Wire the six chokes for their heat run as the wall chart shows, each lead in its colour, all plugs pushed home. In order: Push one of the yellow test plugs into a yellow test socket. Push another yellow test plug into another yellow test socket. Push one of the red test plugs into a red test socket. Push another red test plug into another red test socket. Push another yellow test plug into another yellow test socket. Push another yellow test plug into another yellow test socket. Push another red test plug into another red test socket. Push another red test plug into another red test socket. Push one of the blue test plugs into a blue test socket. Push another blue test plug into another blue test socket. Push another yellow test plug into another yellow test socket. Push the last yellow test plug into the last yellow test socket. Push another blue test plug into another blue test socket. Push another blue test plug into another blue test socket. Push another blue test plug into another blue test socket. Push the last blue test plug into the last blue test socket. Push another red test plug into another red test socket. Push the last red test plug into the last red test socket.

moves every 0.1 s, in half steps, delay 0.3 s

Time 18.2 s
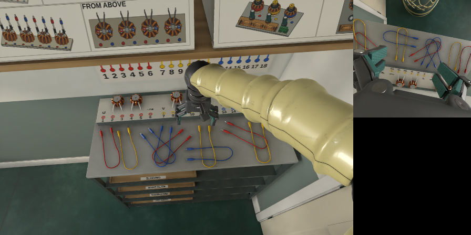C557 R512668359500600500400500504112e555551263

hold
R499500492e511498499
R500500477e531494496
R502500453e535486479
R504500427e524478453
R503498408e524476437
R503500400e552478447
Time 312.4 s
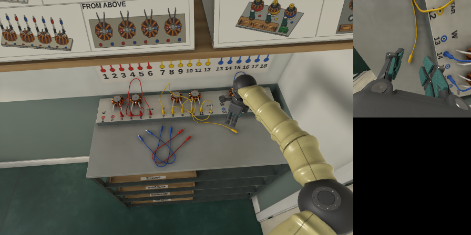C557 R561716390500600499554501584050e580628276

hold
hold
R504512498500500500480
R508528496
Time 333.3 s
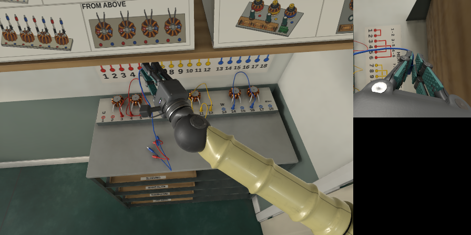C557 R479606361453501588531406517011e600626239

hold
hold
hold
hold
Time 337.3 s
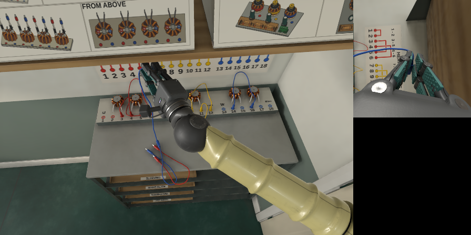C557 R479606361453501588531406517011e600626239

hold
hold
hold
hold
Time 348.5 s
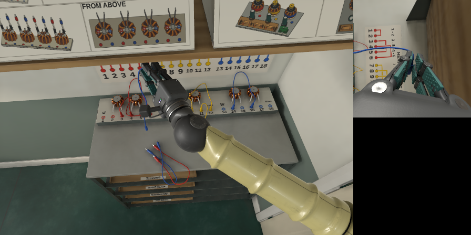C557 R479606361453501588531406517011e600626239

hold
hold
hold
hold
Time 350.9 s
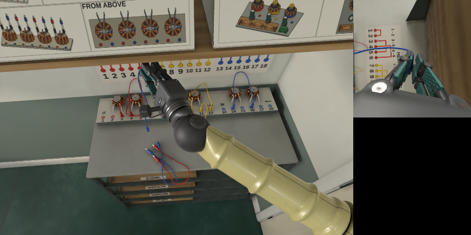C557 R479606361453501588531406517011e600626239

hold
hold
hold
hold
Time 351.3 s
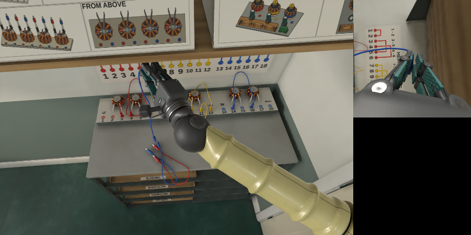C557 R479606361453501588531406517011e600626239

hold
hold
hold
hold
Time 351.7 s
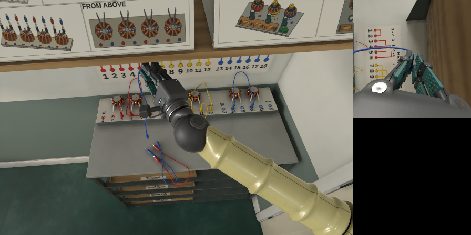C557 R479606361453501588531406517011e600626239

hold
hold
hold
hold
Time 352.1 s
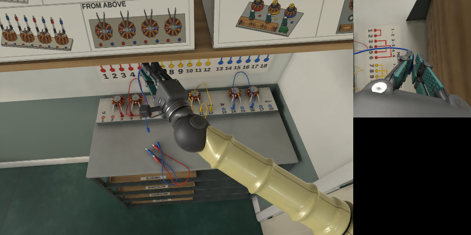C557 R479606361453501588531406517011e600626239

hold
hold
hold
hold
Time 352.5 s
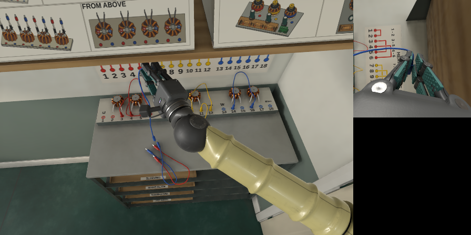C557 R479606361453501588531406517011e600626239

hold
hold
hold
hold
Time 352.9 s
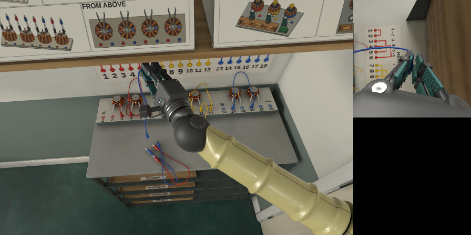C557 R479606361453501588531406517011e600626239

hold
hold
hold
hold
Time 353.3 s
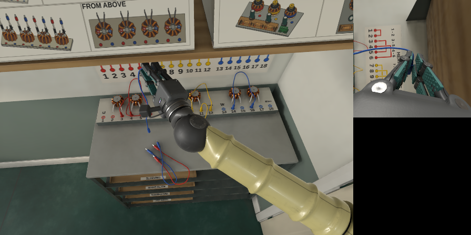C557 R479606361453501588531406517011e600626239

hold
hold
hold
hold
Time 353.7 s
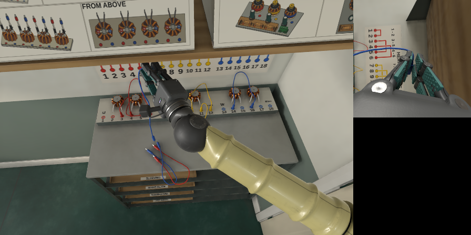C557 R479606361453501588531406517011e600626239

hold
hold
hold
hold
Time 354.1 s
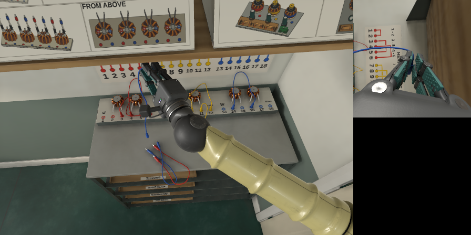C557 R479606361453501588531406517011e600626239

hold
hold
hold
hold
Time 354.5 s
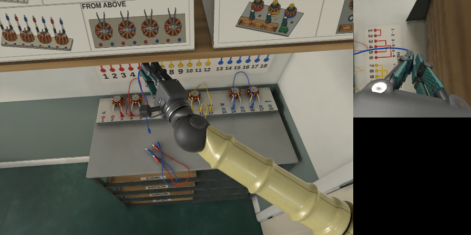C557 R479606361453501588531406517011e600626239

hold
hold
hold
hold
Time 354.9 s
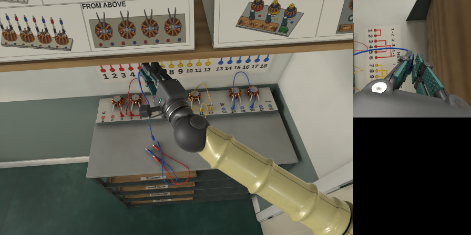C557 R479606361453501588531406517011e600626239

hold
hold
hold
hold
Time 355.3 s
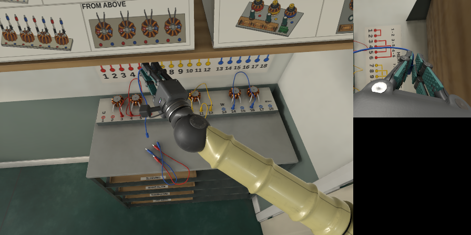C557 R479606361453501588531406517011e600626239

hold
hold
hold
hold
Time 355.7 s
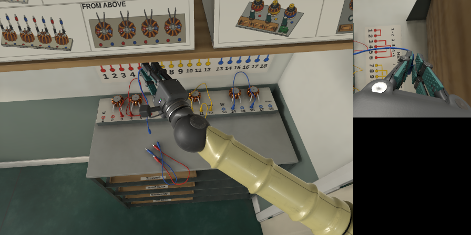C557 R479606361453501588531406517011e600626239

hold
hold
hold
hold
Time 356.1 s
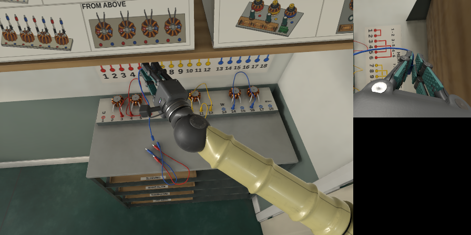C557 R479606361453501588531406517011e600626239

hold
hold
hold
hold
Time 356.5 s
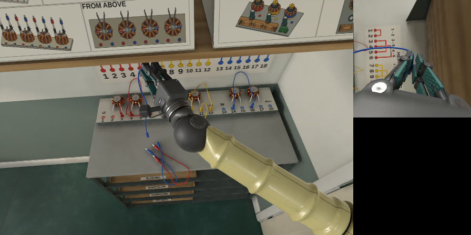C557 R479606361453501588531406517011e600626239

hold
hold
hold
hold
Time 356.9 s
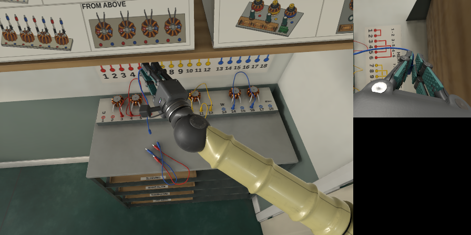C557 R479606361453501588531406517011e600626239

hold
hold
hold
hold
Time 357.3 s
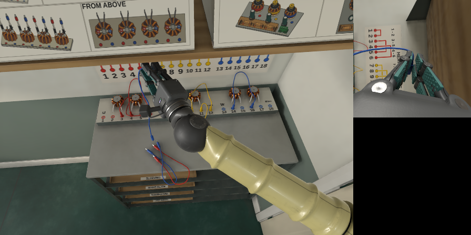C557 R479606361453501588531406517011e600626239

hold
hold
hold
hold
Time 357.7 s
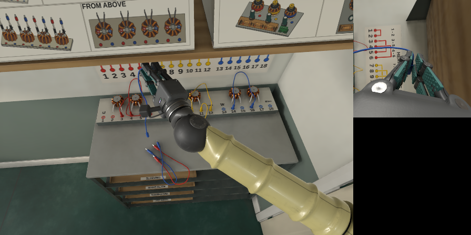C557 R479606361453501588531406517011e600626239

hold
hold
hold
hold
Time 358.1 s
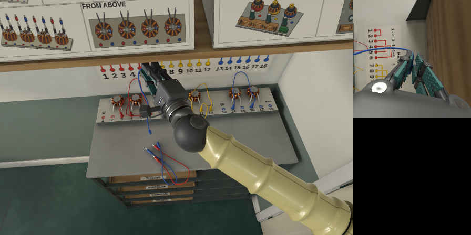C557 R479606361453501588531406517011e600626239

hold
hold
hold
hold
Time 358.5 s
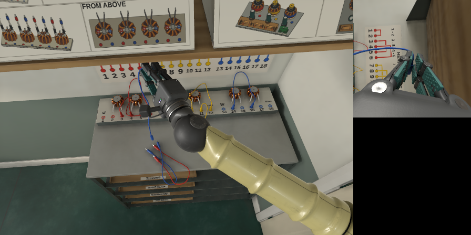C557 R479606361453501588531406517011e600626239

hold
hold
hold
hold
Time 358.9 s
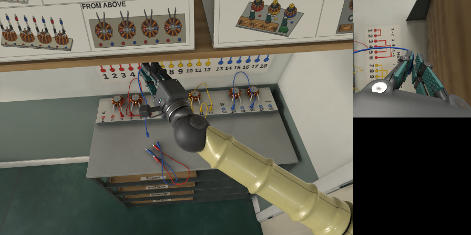C557 R479606361453501588531406517011e600626239

hold
hold
hold
hold
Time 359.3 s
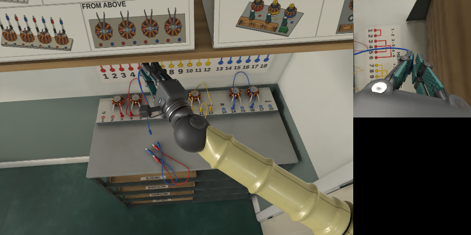C557 R479606361453501588531406517011e600626239

hold
hold
hold
hold
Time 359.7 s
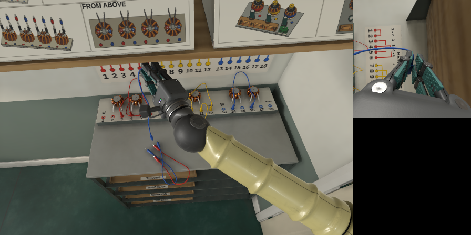C557 R479606361453501588531406517011e600626239

hold
hold
hold
hold
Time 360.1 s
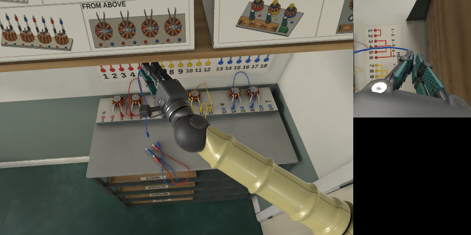C557 R479606361453501588531406517011e600626239

hold
hold
hold
hold
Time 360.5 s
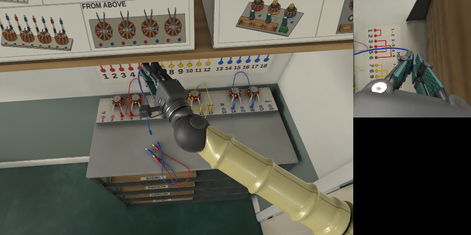C557 R479606361453501588531406517011e600626239

hold
hold
hold
hold
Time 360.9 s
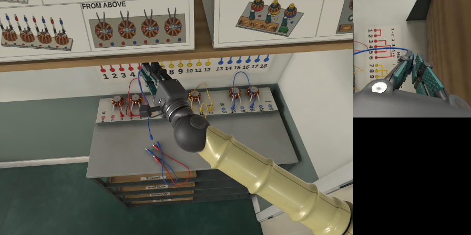C557 R479606361453501588531406517011e600626239

hold
hold
hold
hold
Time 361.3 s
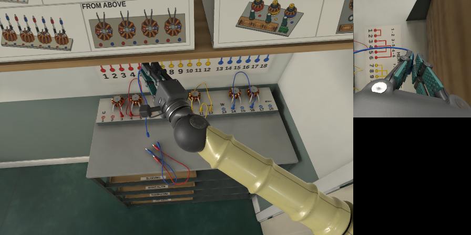C557 R479606361453501588531406517011e600626239

hold
hold
hold
hold
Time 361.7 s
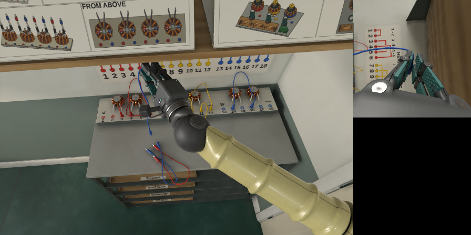C557 R479606361453501588531406517011e600626239

hold
hold
hold
hold
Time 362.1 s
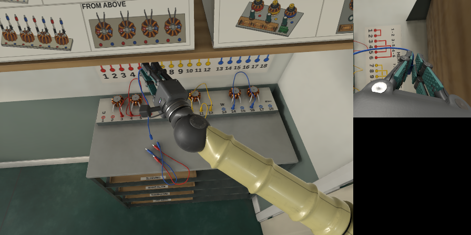C557 R479606361453501588531406517011e600626239

hold
hold
hold
hold
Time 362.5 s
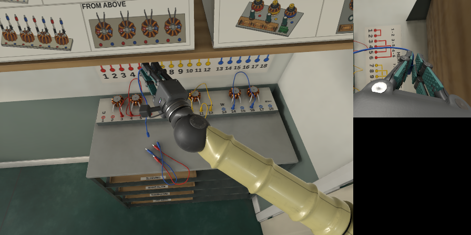C557 R479606361453501588531406517011e600626239

hold
hold
hold
hold
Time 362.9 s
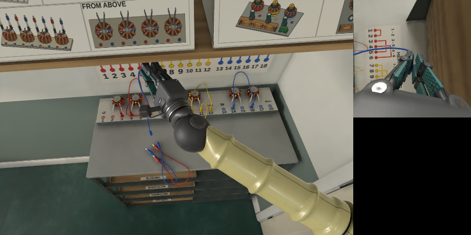C557 R479606361453501588531406517011e600626239

hold
hold
hold
hold
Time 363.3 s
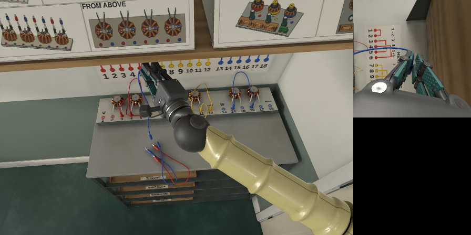C557 R479606361453501588531406517011e600626239

hold
hold
hold
hold
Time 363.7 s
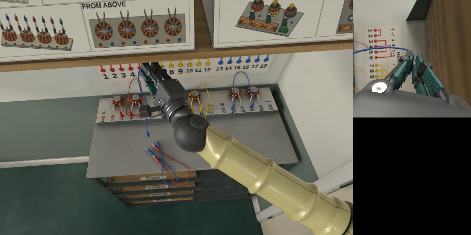C557 R479606361453501588531406517011e600626239

hold
hold
hold
hold
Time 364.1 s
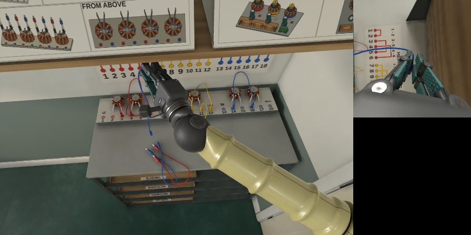C557 R479606361453501588531406517011e600626239

hold
hold
hold
hold
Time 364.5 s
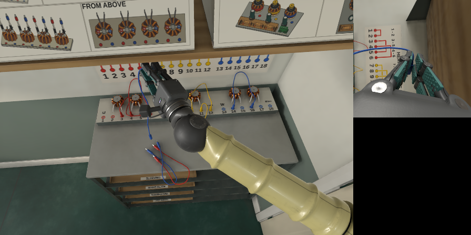C557 R479606361453501588531406517011e600626239

hold
hold
hold
hold
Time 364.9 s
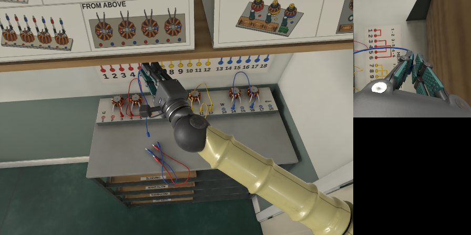C557 R479606361453501588531406517011e600626239

hold
hold
hold
hold
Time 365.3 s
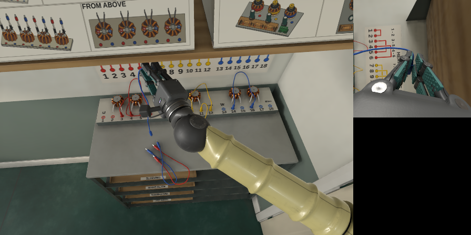C557 R479606361453501588531406517011e600626239

hold
hold
hold
hold
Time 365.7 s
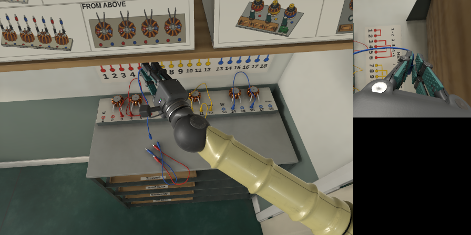C557 R479606361453501588531406517011e600626239

hold
hold
hold
hold
